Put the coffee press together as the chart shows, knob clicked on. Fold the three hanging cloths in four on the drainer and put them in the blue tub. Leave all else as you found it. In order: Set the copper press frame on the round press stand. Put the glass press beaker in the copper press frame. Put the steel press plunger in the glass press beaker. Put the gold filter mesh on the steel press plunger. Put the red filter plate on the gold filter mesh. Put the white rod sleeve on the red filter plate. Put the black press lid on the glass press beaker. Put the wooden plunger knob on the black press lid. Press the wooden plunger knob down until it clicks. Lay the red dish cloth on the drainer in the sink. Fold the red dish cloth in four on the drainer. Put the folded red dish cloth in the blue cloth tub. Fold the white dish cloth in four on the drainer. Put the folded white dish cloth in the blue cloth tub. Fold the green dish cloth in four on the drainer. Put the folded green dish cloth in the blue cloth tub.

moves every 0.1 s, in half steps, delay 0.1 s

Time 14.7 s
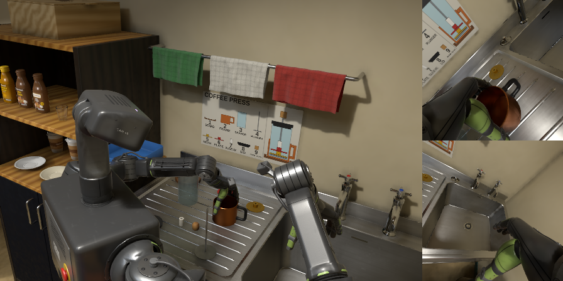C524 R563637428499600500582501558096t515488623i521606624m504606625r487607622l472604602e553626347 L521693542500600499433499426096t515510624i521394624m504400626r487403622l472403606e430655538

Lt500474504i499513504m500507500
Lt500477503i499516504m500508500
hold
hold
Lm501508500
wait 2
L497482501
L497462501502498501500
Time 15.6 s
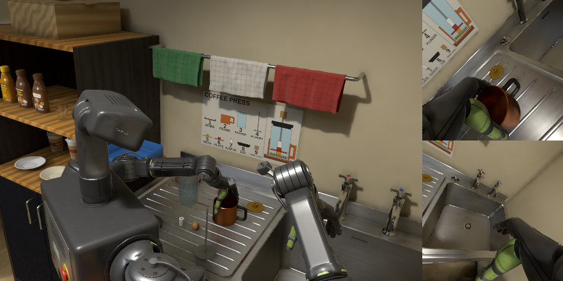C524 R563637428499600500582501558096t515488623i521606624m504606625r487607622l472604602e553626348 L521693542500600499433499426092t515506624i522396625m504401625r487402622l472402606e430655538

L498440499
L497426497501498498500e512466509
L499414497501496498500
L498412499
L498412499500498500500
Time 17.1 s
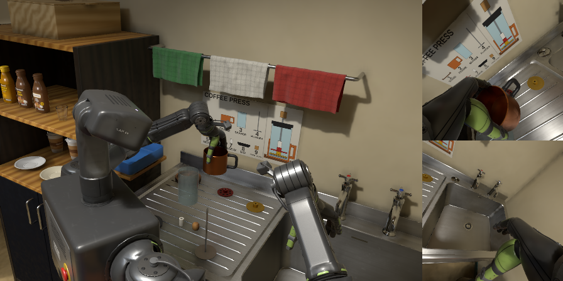C524 R563637428499600500582501558096t515488623i521606624m504606625r487607622l472604602e553626347 L509651565500600500450500414092t515506624i522396625m504401625r487402622l472402606e427635543

L459496572502486501500
L459494572503486499500
L459496572501486498500
L459496572500486500500
L459496572502484501500
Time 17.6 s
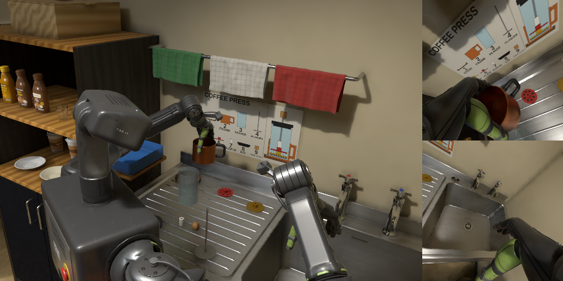C524 R563637428499600500582501558096t515488623i521606624m504606625r487607622l472604602e553626347 L497651588500600500463500407093t515507624i522396625m504401626r487402622l472402606e421634544

L459498572502484501500
L460500570501484498500
L460510568501486498500
L463524563502486501500e503498499
L470544550502490501500e498504499
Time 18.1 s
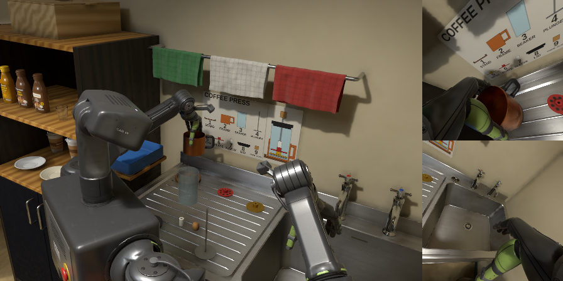C524 R563637428499600500582501558096t515488623i521606624m504606625r487607622l472604602e553626347 L486653608500600500477500403093t515507624i522396625m504401626r487402622l472402606e421633544

L477556536502494501500
L485558522502496501500
L490552513
L493540508501498498500
L494528504
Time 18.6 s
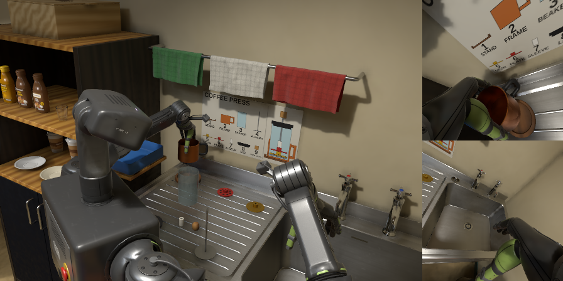C524 R563637428499600500582501558096t515488623i521606624m504606625r487607622l472604602e553626347 L481668617499600500482500402093t515507624i522396625m504401626r487402622l472402606e420636544

L496514500
Lt501481503i498512503
hold
hold
hold
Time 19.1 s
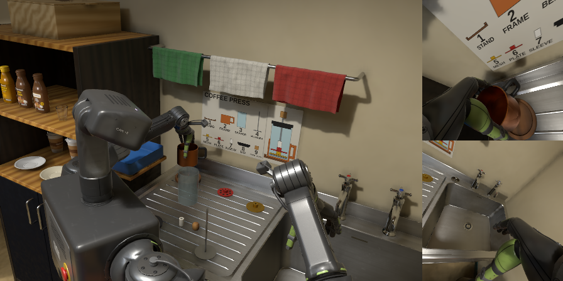C524 R563637428499600500582501558096t515488623i521606624m504606625r487607622l472604602e553626347 L480672618500600500482500402093t515507624i521396625m504401626r487402622l472402606e420638543

hold
L502494494
hold
Lt499482503i499514504
hold
hold
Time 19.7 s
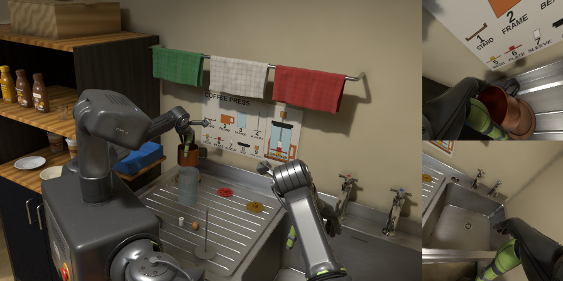C524 R563637428499600500582501558096t515488623i521606624m504606625r487607622l472604602e553626347 L481672618500600500482500402094t515507624i521395624m503401626r487402622l472402606e420638543

L500510494m501507500
L502524490
L502532490
L502532490
L502532490
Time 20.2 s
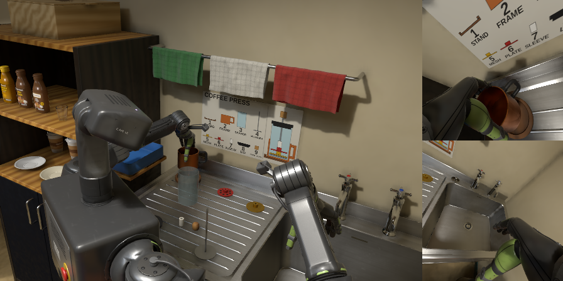C524 R563637428499600500582501558096t515488623i521606624m504606625r487607622l472604602e553626347 L481678617500600500482500402095t514509624i521395625m504402626r487402622l472402606e419642543

L499532491
L498526495
L499518497
hold
L500498496
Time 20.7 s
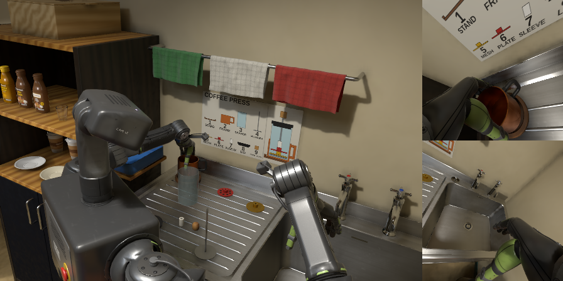C524 R563637428499600500582501558096t515488623i521606624m504606625r487607622l472604602e553626347 L481686616500600500482500402095t514509624i521396625m504402626r487402622l472402606e418644542

hold
hold
L500500500
L501506503
L502508501
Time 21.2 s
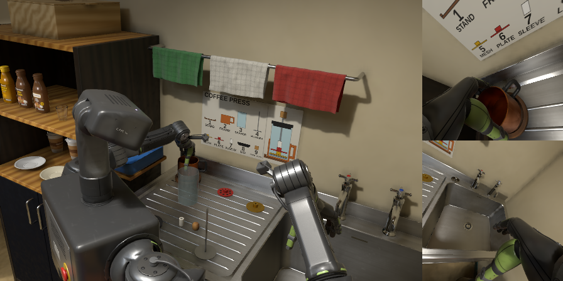C524 R563637428499600500582501558096t515488623i521606624m504606625r487607622l472604602e553626347 L481687616500600500482500402095t514508624i521396625m504402626r487402622l472402606e418645542

L501508498t501480503
L499508497
L497508497
hold
hold
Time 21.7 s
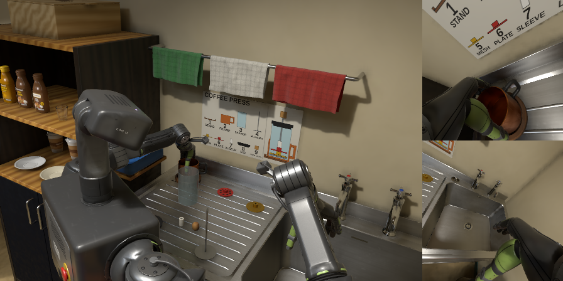C524 R563637428499600500582501558096t515488623i521606624m504606625r487607622l472604602e553626347 L482690616500600501482501402093t515507624i521396625m504402626r487402622l472402606e419646542

L499502497
hold
Lt501487503i499511503m501505500
L499500497t500496501i500504501m500502500
L499498497t500501500i500499500m500499500r500499500l500499500
Lt500501500i500499500m500496500r500496500l500497499
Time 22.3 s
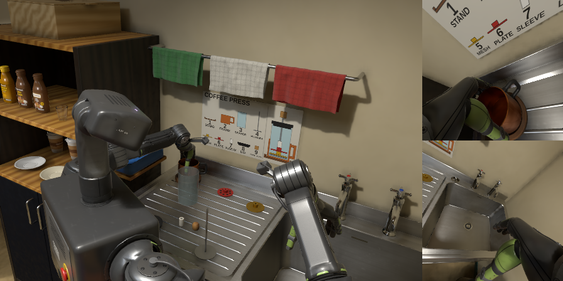C524 R563637428499600500582501558096t515488623i521606624m504606625r487607622l472604602e553626347 L482690616500600501482501402096t515511623i521395624m504402626r487402622l472402606e419646542

Lt500501500m500495500r500495500l500497498
Lm500496500
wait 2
Lt501498501
hold
L498498499
hold
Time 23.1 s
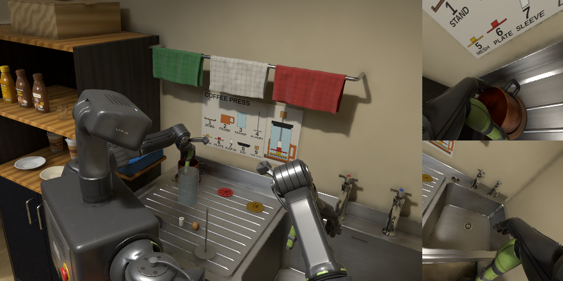C524 R563637428499600500582501558096t515488623i521606624m504606625r487607622l472604602e553626347 L482690616500600500482500402096t515513623i521394624m504397626r487397622l472399604e419646542

L498498499t500497501
hold
Lt500497501
L498496499
L498480499
L499462497t500497501
L499444497t499500500m500499500r500497500l500499500
L497434497t500502499m500498499r500496500l500498499
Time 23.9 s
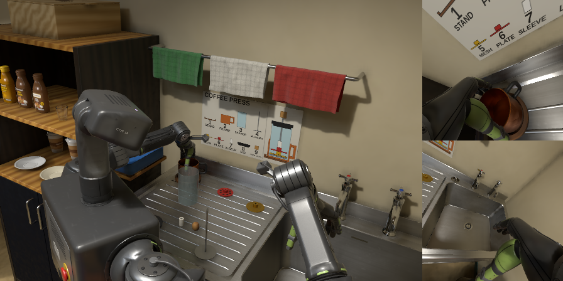C524 R563637428499600500582501558096t515488623i521606624m504606625r487607622l472604602e553626347 L482686616500600500482500402096t515510624i521394624m504397626r487397622l472399604e419645542

L498424495m500498499l500498499e506466507
L499418491
L500420478m500499500
L502430462500502500500
L501448442500508500500l500498499
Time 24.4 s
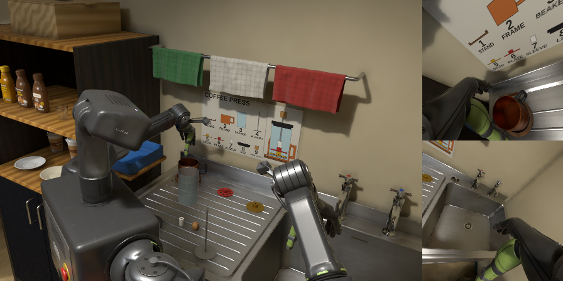C524 R563637428499600500582501558096t515488623i521606624m504606625r487607622l472604602e553626347 L482665613500600500482500402096t515512623i521394624m504394625r487393622l472397603e418636544

L501468425500512500500
L502482419499512502500
L502488417497512501500
L504492413498512499500
L503494415498512499500
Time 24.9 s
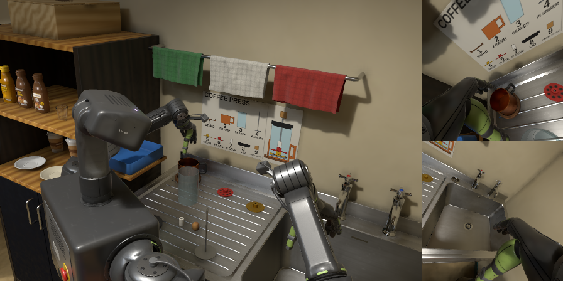C524 R563637428499600500582501558096t515488623i521606624m504606625r487607622l472604602e553626347 L482658593500600501472501404096t515512623i521394624m504394625r487393622l472396602e408637543

L504496418497512501500e477496498
L502498423497512501500
L501510436498508499500
L502522451498504499500
L501528475
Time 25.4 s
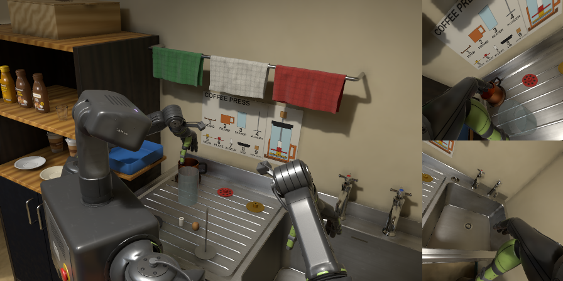C524 R563637428499600500582501558096t515488623i521606624m504606625r487607622l472604602e553626348 L483658575500600501464501407096t515512623i521394624m504394625r487393622l472396602e403636543

L501528492
L499518497
hold
hold
hold
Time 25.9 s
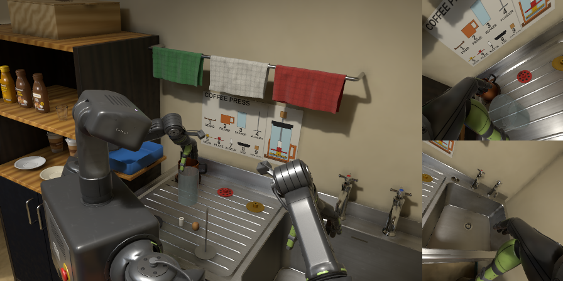C524 R563637428499600500582501558096t515488623i521606624m504606625r487607622l472604602e553626348 L483664572500600500463500407096t515512623i521394624m504394625r487393622l472396602e401638542

hold
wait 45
L501514496500502500500
L504532495
L501540496
L501538498
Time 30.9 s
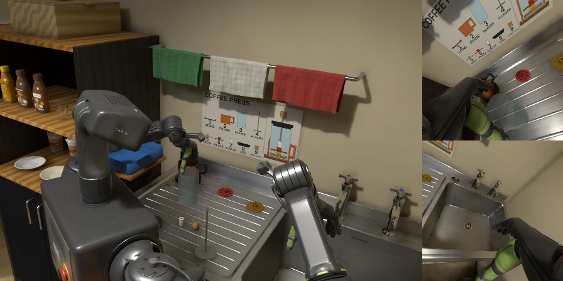C524 R563637428499600500582501558096t515488623i521606624m504606625r487607622l472604602e553626348 L484669571500600500462500407096t515512623i521394624m504394625r487393622l472396602e401640542

L499534497
L499530497
L499516497
hold
hold
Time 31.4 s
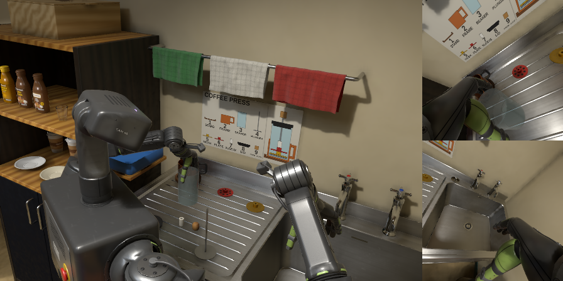C524 R563637428499600500582501558096t515488623i521606624m504606625r487607622l472604602e553626348 L484677571500600500462500407096t515512623i521394624m504394625r487393622l472396602e400641541

Lt500492502i500507502m500504500r500505500l500503502
Lt500482502i500516502m500512500r500512500l501509505
L498498499i500514501r500512500
Lt500488500i500509499m500511500r500511500l501509504
Lt500503500i500495500m500511500r500511500l500509503
Lt500493501i500502501m501500500r500503500l500503501
